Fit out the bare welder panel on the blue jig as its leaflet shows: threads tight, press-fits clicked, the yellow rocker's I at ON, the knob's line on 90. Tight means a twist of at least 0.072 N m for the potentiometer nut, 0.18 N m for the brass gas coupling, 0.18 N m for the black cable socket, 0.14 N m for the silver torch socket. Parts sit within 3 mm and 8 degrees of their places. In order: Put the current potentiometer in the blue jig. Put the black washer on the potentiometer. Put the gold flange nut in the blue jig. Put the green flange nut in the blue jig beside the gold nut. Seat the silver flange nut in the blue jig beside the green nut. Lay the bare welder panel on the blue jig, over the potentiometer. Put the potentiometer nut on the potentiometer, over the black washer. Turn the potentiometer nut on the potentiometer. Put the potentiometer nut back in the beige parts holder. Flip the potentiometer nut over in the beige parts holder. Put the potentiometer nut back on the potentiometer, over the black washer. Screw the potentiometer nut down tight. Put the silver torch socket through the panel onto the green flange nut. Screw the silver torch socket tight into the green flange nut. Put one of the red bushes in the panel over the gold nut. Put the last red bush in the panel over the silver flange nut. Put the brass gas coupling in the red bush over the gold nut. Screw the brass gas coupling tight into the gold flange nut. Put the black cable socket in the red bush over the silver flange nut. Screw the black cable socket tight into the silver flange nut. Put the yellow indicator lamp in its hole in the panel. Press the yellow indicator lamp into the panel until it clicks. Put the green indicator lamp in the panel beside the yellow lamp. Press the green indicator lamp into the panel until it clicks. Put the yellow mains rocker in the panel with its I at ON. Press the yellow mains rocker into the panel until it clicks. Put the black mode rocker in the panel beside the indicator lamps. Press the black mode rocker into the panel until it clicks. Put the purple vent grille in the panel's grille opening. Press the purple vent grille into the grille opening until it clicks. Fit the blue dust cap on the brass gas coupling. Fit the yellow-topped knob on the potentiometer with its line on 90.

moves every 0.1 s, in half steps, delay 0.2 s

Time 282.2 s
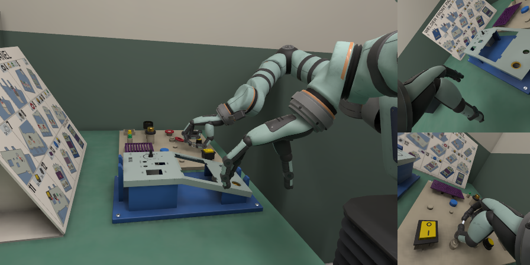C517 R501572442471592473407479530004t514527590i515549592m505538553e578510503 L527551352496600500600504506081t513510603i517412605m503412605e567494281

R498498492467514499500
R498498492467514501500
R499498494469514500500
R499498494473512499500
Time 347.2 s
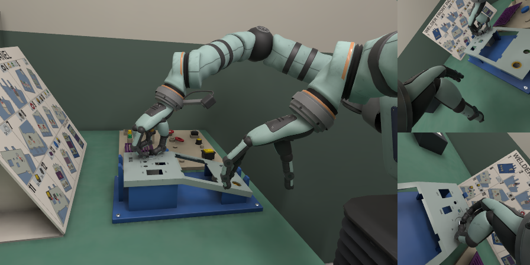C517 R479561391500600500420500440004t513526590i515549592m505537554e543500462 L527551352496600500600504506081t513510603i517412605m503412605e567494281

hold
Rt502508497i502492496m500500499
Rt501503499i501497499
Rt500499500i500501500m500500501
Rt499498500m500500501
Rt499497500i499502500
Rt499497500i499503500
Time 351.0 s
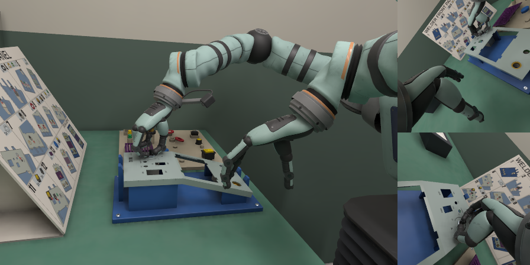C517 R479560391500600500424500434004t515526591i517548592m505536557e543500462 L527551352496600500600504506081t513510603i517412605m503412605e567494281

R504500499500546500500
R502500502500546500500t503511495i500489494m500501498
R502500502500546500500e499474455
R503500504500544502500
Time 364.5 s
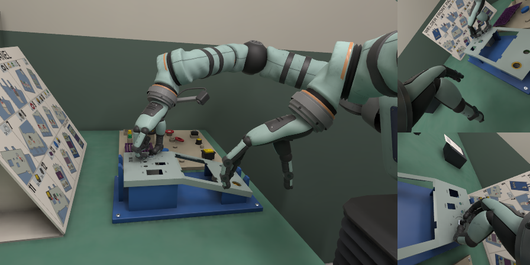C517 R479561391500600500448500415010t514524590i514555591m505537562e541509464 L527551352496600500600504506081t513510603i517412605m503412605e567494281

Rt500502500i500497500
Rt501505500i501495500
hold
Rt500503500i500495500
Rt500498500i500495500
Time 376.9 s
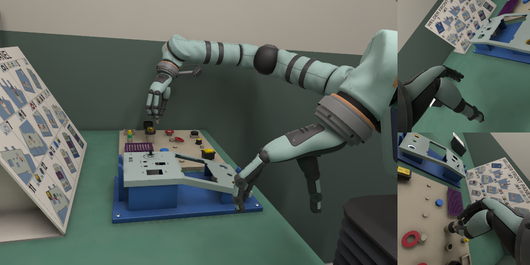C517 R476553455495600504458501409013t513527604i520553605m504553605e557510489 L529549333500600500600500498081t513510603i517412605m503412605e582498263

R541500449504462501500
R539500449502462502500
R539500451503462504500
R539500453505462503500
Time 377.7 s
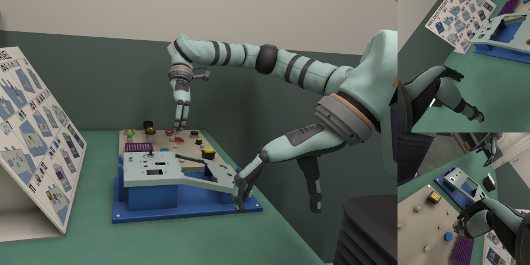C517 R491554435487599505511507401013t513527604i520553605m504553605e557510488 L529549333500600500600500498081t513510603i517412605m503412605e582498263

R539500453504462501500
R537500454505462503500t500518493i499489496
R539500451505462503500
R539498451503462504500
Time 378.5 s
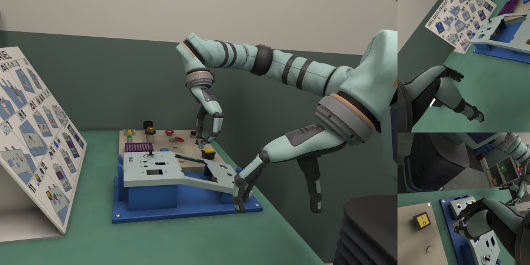C517 R508555413479598501565515426012t512527604i521551605m504553605e550511481 L529549333500600500600500498081t513510603i517412605m503412605e582498263

R539502453505462503500
R537504454505464503500
R537506454503462504500
R536510458503464504500
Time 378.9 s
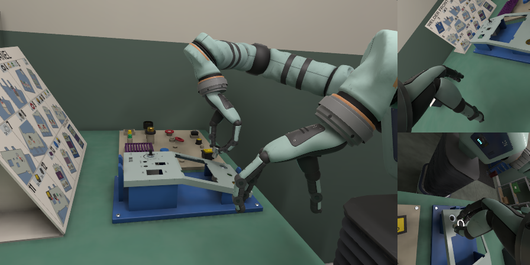C517 R516556402476597499583520448012t512527604i521551605m504553605e546510474 L529549333500600500600500498081t513510603i517412605m503412605e582498263

R530510467502470502500
R520506478502478502500
R514504487502488502500
R509502494500496500500
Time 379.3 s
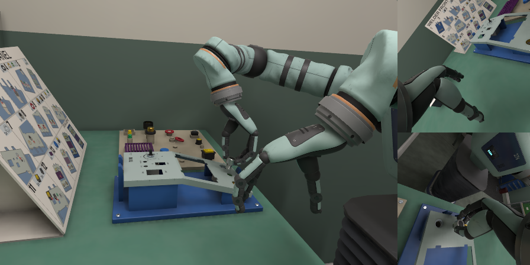C517 R522558394475597495592522469012t512527604i521551605m504553605e541511466 L529549333500600500600500498081t513510603i517412605m503412605e582498263

R504498497
hold
hold
Rt502518494i497490497m500489495
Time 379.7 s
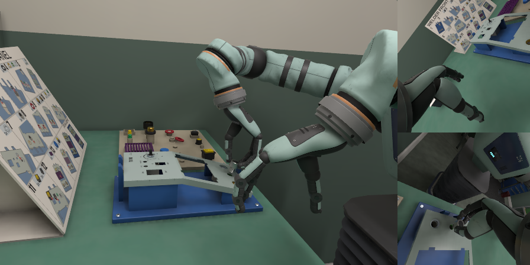C517 R524559392475597494594523474012t512527604i521551605m504553605e540512464 L529549333500600500600500498081t513510603i517412605m503412605e582498263

hold
hold
hold
hold
R502498502
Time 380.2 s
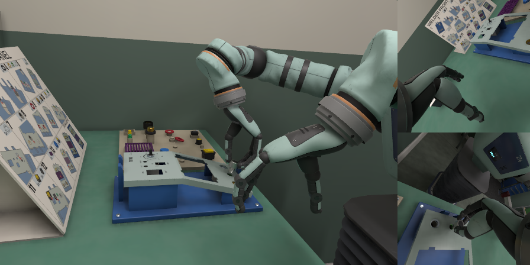C517 R524559392475597494594523474013t512527604i520551605m504553605e540512464 L529549333500600500600500498081t513510603i517412605m503412605e582498263

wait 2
R502498502500500502500
R503500504501498504500
R503504505499498504500
R501506504
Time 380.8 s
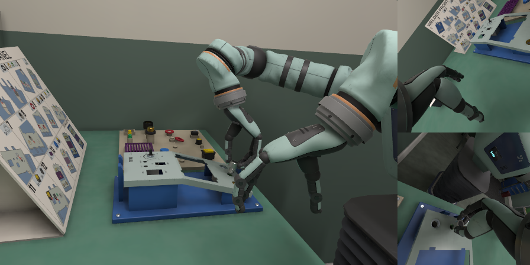C517 R524560392474596494594524475013t512527604i520551605m504553605e540512464 L529549333500600500600500498081t513510603i517412605m503412605e582498263

R500506502
R500508500
R498508498
R498508500
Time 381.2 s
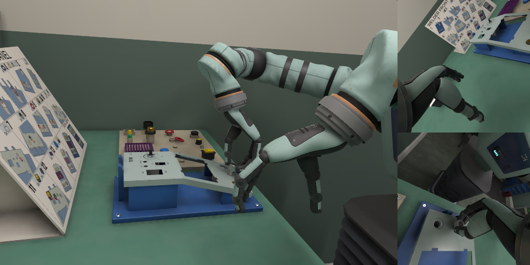C517 R524562393473596493594525475013t512527604i520551605m504553605e541513465 L529549333500600500600500498081t513510603i517412605m503412605e582498263

R498510500
R500504500
hold
R502498500
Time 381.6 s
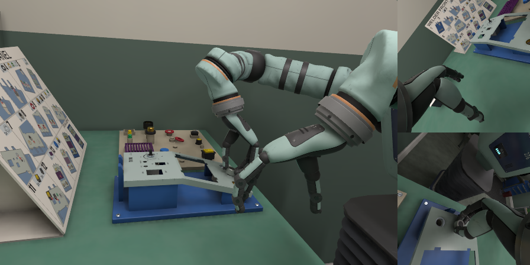C517 R523564393473596493594525475013t512526605i520551605m504552605e540515465 L529549333500600500600500498081t513510603i517412605m503412605e582498263

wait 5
Rt503518493i498492496m501491496
R504498499498508500500
R504498499487544498500t502517494i499492497m501492497
R502498502476584495500i499493498m500493497
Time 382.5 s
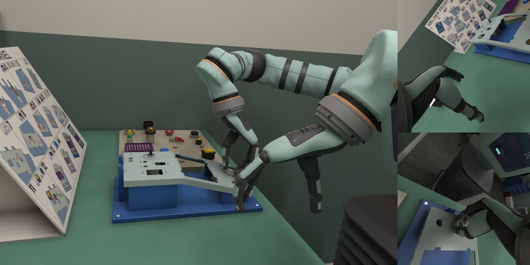C517 R523564393473596493594525475013t512526605i520551605m505552605e540515465 L529549333500600500600500498081t513510603i517412605m503412605e582498263

R503498504470602494500t502517494
R502498502468606494500
R502498502468606492500e547490560
R502498502468604492500
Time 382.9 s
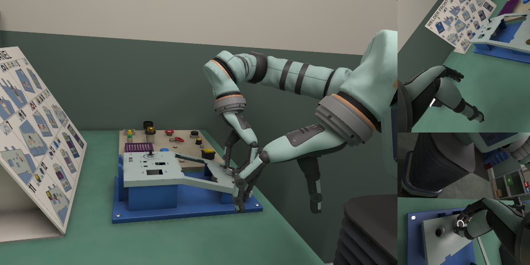C517 R523564392472596494567515428013t512526604i520551605m506553605e546517477 L529549333500600500600500498081t513510603i517412605m503412605e582498263

R502500502470600494500
R504500501472598493500t503515495
R504500501470598494500e501532506
R502500500470602494500
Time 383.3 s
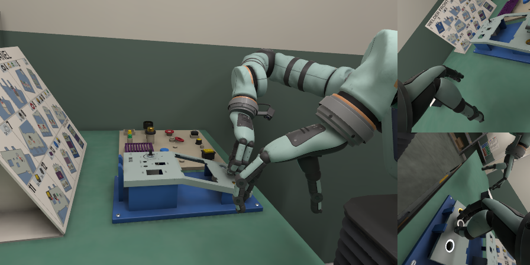C517 R523564392473596495496494400013t512527604i520551605m506553605e555513487 L529549333500600501600500498081t513510603i517412605m503412605e582498263

R502498500468606494500
R502498500469608496500
R502498500470608494500
R502498500470604494500
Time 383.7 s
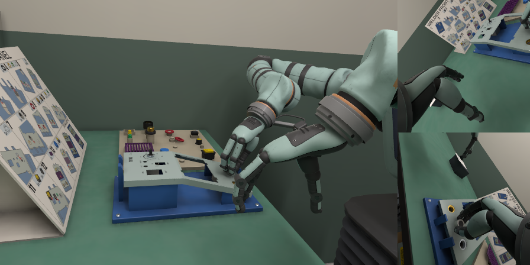C517 R523564392474596495435479427013t512527604i520552605m506554605e552520485 L529549333500600500600500498081t513510603i517412605m503412605e582498263

R502498500482570500500
hold
R502496502500506500500
hold
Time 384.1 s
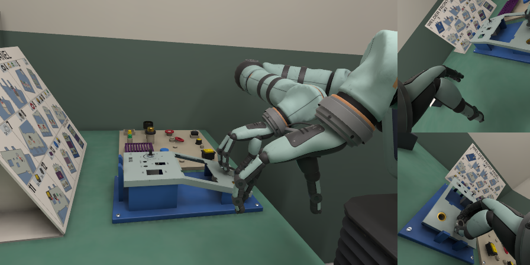C517 R523564392473596493404473502013t513527604i520552605m506553605e541522468 L529550333500600500600500498081t513510603i517412605m503412605e582498263

Rt503512496
R502498502t502508498i498494498m500494498
R502498502502498502500t501503499i499498499m500498499
R504498501502496502500t499500500i500501500m500501500
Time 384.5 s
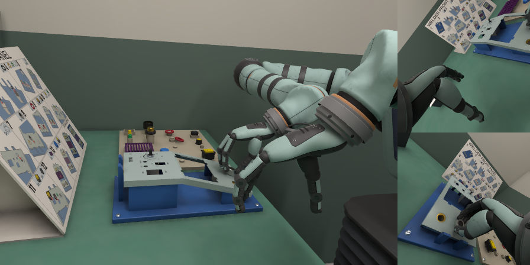C517 R523564392473596493404473504013t513527604i520552605m506553605e540521466 L529549333500600500600500498081t513510603i517412605m503412605e582498263

R504498501504482501500t499500500m500502500
R502498502511462502500t499499500i500501500m500502500
R502498502519438504500t500498500i500502500m500502500
R502498502524416505500t500498500i500502500m500502500
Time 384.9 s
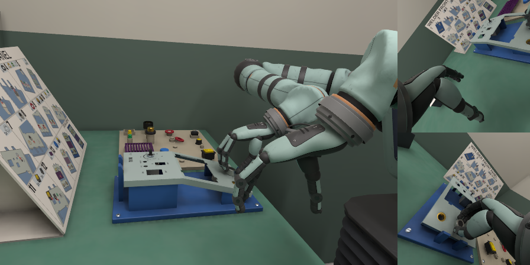C517 R523564392473596494404473501016t514526604i520554605m506554605e541522468 L529549333500600500600500498081t513510603i517412605m503412605e582498263

R502498502526402507500i500502500
R502496502528400507500i500501500
R502496502527400505500
R502496502526400505500m500499500
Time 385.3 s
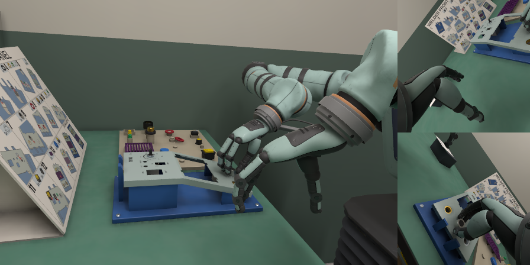C517 R523564392473596495423476440020t513524604i520556605m506557605e550523483 L529549333500600500600500498081t513510603i517412605m503412605e582498263

R500494500524402505500
R498492500524404505500
R500494500526402505500
R502496498527400505500
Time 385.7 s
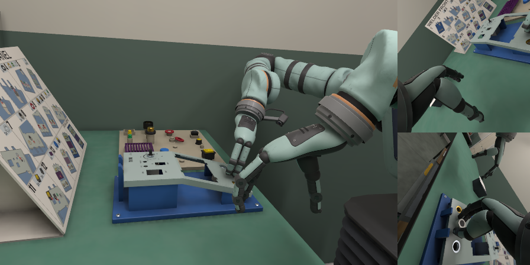C517 R523564393473596495487491401021t513523604i520556605m506558605e556517488 L529549333500600500600500498081t513510603i517412605m503412605e582498263

R502496498527402505500
R502496498527402505500
R504494499528402507500t500499500
R504494499528404507500e460482423
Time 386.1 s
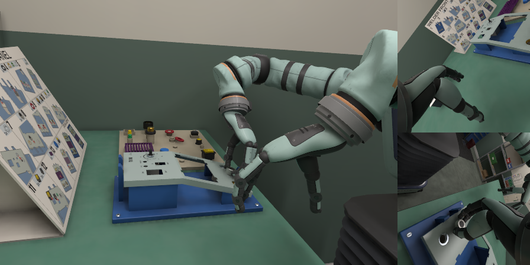C517 R523564393472596494557511419021t513523604i520556605m506557605e548518480 L529549333500600500600500498081t513510603i517412605m503412605e582498263

R502496500521434504500
Rt500499500
hold
R502496502i500501500
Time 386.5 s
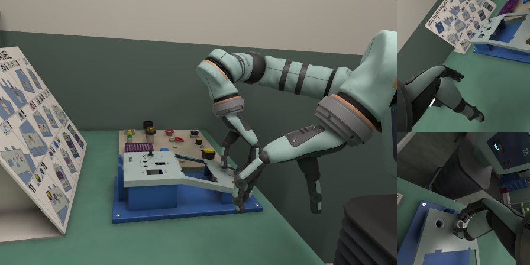C517 R523564393473596493593524473022t513522604i520556605m506557605e540516466 L529550333500600500600500498081t513510603i517412605m503412605e582498263

Rt500502500i500498500m500498500
Rt500505500i500495500m500495500
R502498500500498500500
Rt500504500i500494500m500495500
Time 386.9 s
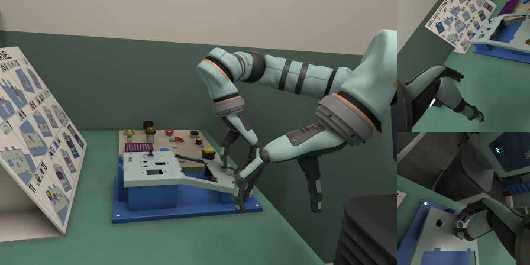C517 R523564393473596494593525474022t513522604i520557605m506556605e540515465 L529549333500600500600500498081t513510603i517412605m503412605e582498263

Rt500499500i500494500m499500500
Ri500494500
Rt500507498i499498499m500496498
Rt501514497i498497498m500494498
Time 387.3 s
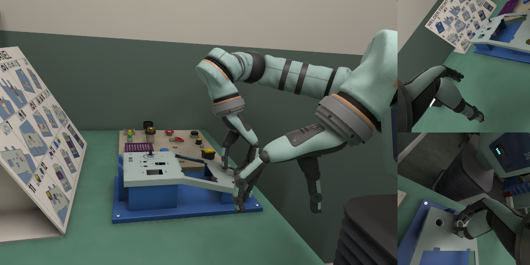C517 R523564392473596493594525475016t513524605i521551606m506553606e540515465 L529549333500600500600500498081t513510603i517412605m503412605e582498263

R502498500500504500500
R502498502489536498500t501513496i499495498m500494498
R502498502479578496500
R502498502472600493500t501513496i499494498m500493497
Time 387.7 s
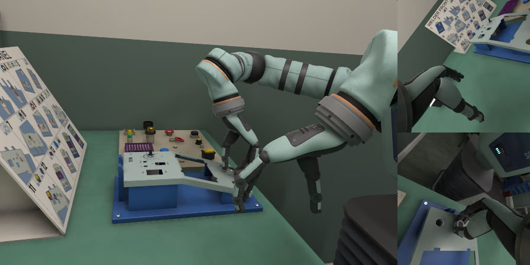C517 R523564392473596494593525474014t513525605i520550605m505553605e540516465 L529549333500600500600500498081t513510603i517412605m503412605e582498263

R502498502468606492500t501514496i499494498m499492497
R502498502468606494500t502516495i498493498m499491497
R502498502468606494500m499491496
R502498502470602494500i498492497m500490496
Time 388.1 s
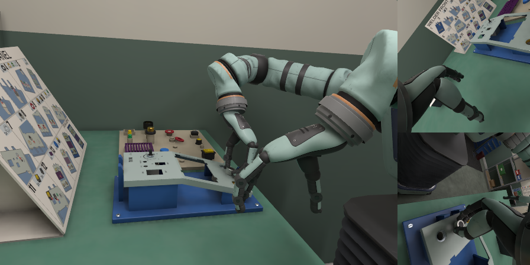C517 R523564392473596495555511417013t512526604i520550605m506553605e548518480 L529549333500600500600500498081t513510603i517412605m503412605e582498263

R502498502470596494500
R502500502470596494500e506524509
R502500502470602494500
R502498502468606494500
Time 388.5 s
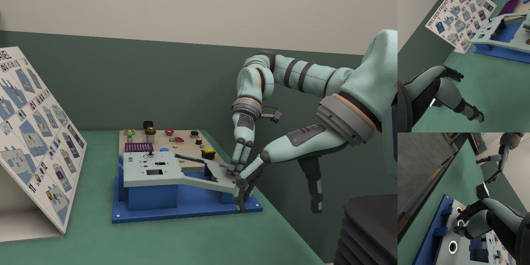C517 R523564392473596495481490402013t512526604i520550605m505553606e556516488 L529549333500600501600500498081t513510603i517412605m503412605e582498263

R502498500469608496500
R502498500470608494500
R502498502470606494500
R502498502479578498500
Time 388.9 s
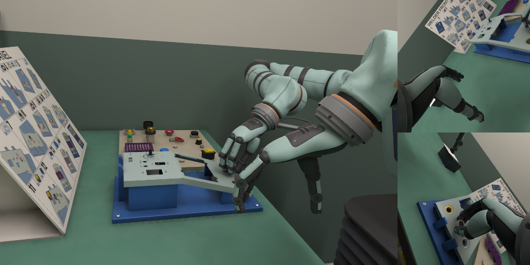C517 R523564392474596494424476440013t513527604i520551605m506554606e549523482 L529550333500600500600500498081t513510603i517412605m503412605e582498263

R502498500494534501500
hold
R503498504500502500500
hold
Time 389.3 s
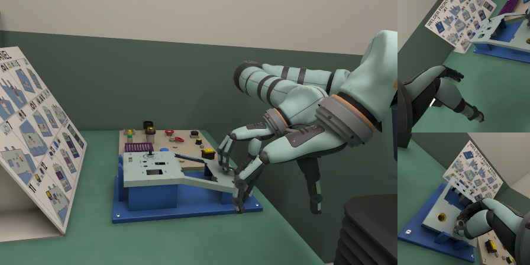C517 R523564392473596493404473504013t513527604i520551605m506554606e540523467 L529550333500600500600500498081t513510603i517412605m503412605e582498263

hold
Rt502514496
R502498502502498502500t501507498i499496499m499495498
R502498502502492502500t500499500i500501500m500500501
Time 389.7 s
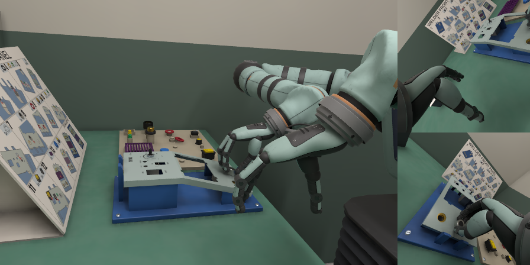C517 R523564392473596493404473505013t513527604i520551605m506553606e540523466 L529549333500600500600500498081t513510603i517412605m503412605e582498263

R504498501506476501500m500501500
R504498501513458502500t500499500i500502500m501502500
R503498504519434504500t499498500i500502500m500502499
R503498504524412505500t499496500i500502500m500503500e553498581
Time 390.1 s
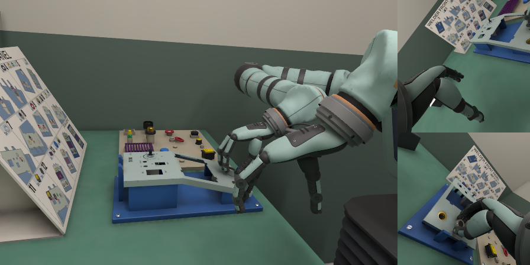C517 R523564392473596494404473491016t514525604i520553606m506555606e541524469 L529549333500600501600500498081t513510603i517412605m503412605e582498263

R502496502526402507500i500502500m500503500
R502496502528398507500t500499500i499501499m500501500
R502496502526398507500
R500494500524400507500
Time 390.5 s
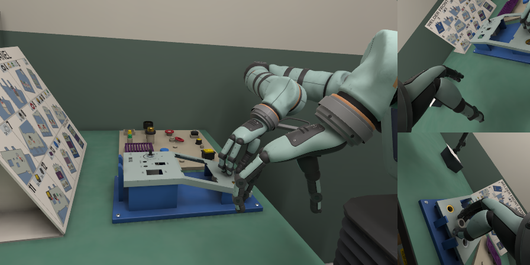C517 R523565392474596496432478430023t513522604i521556606m506558606e551524484 L529549333500600500600500498081t513510603i517412605m503412605e582498263

R498494500524402507500
R498494500526402507500
R500494498526402505500
R502494498527402505500
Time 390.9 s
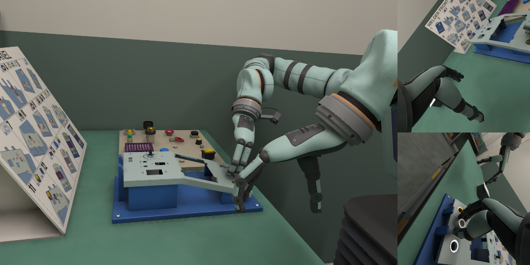C517 R523565393472596495500495400022t513522604i520556605m506558606e555518488 L529549333500600500600500498081t513510603i517412605m503412605e582498263

R502494498527402505500i501501501
R502496498527400505500t500499500
R502496498528400507500
R502496500526408507500
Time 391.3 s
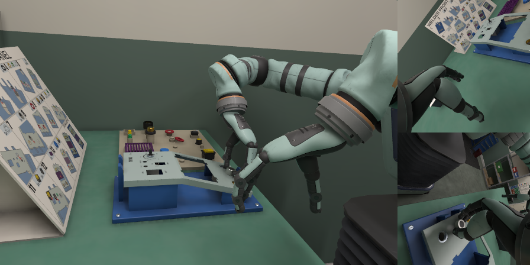C517 R523564393473596494560512421022t513522604i520557605m506558606e547519479 L529549333500600500600500498081t513510603i517412605m503412605e582498263

R502494500517442505500
Ri499500499
hold
hold
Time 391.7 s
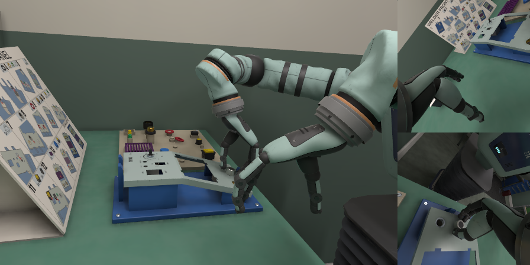C517 R523564393473596493593524473023t513522604i521557606m506558606e540518466 L529550333500600500600500498081t513510603i517412605m503412605e582498263

Rt500503500i500497500m500496499
Rt500505500i500496500m500494499
hold
Rt500499500i500496500m500495500
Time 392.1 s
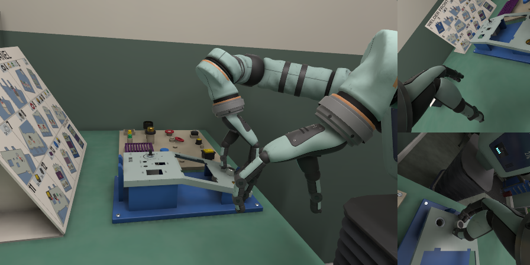C517 R523564393473596494594525475021t513523604i520556605m506556605e540518465 L529549333500600500600500498081t513510603i517412605m503412605e582498263

Ri500496500m500501500
Ri500496500
R502498500i500496500
Rt500503500i500499500m499498500
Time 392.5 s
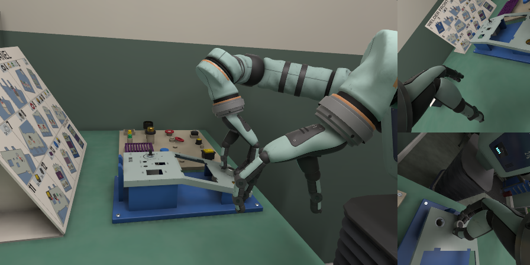C517 R523564393473596494594525475018t513522605i520551605m506554605e540518465 L529549333500600500600500498081t513510603i517412605m503412605e582498263

Rt500508498i500498499m499496499
Rt500509498m500495499
R502498500498506500500i499497499
R502498502487544497500t501509497i499496498m500495498e515504532
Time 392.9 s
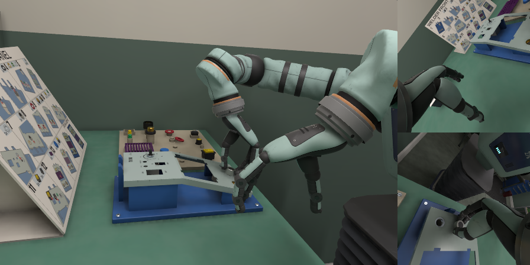C517 R523564392473596494593525475015t513524604i520550605m505553605e540518465 L529549333500600500600500498081t513510603i517412605m503412605e582498263

R502498502476584495500t501510497i499495498
R502498502470602494500t501511497i499495498m499494498
R502498502468606494500t501512496i499494498m499494497
R502498502468606494500t502514496m500493497
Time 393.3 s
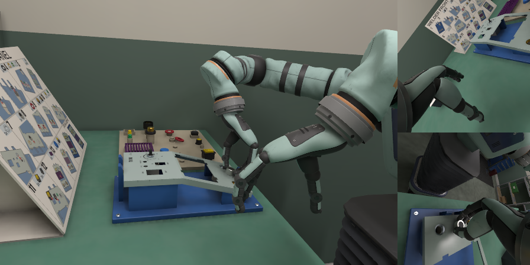C517 R523564392473596494574518436014t513525604i520550605m505553605e543518472 L529549333500600500600500498081t513510603i517412605m503412605e582498263

R500498502470604494500t502514496i499493498m500492497
R502498502470600494500
R504498501470598494500
R504500501470596494500
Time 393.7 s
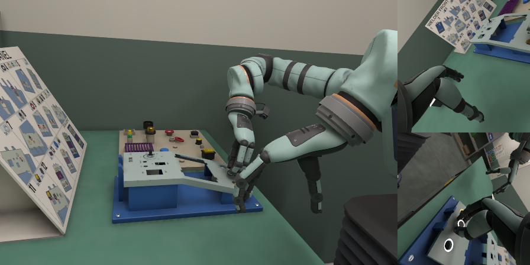C517 R523564392473596496505497400013t513526604i520550605m506553605e553518486 L529549333500600501600500498081t513510603i517412605m503412605e582498263

R502498502470598494500
R502498502470604494500
R502498500469606496500t503512496i498492497m499490495e446526437
R502498500469608496500
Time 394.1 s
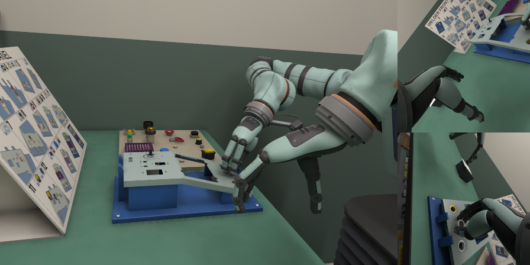C517 R523564392474596495436479426013t512527604i521551605m505554605e554520487 L529549333500600500600500498081t513510603i517412605m503412605e582498263

R502498502470606494500
R502496502481572498500
R502496500494530501500
Rt501512496m500492497
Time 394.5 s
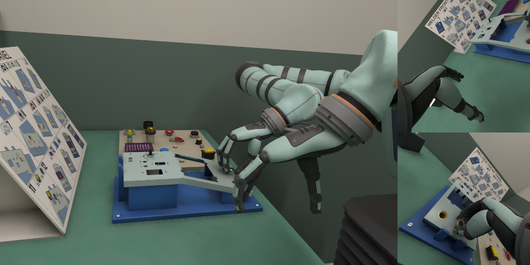C517 R523564392474596492404474497013t514526604i521551605m505553604e542523471 L529550333500600500600500498081t513510603i517412605m503412605e582498263

Rt501508498i498494498m501495498
Rt501510497i498493498m500494498
Rt501509497m500494498
Rt500505499i500497499m500497499
R504498501502496500500t501500500i501500500m500500499
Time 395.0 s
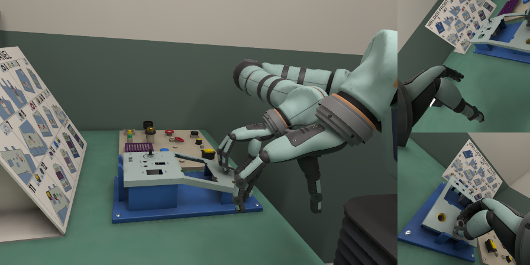C517 R523564392473596493404473504013t514526604i520551605m505553605e540522466 L529549333500600500600500498081t513510603i517412605m503412605e582498263

R504498501506482501500t500499500i500501500m500501500
R504496501511464504500t500498500i500502500m500502500
R503498504517440505500i499502500m500502500
R503498504524416505500t500498500e551502579
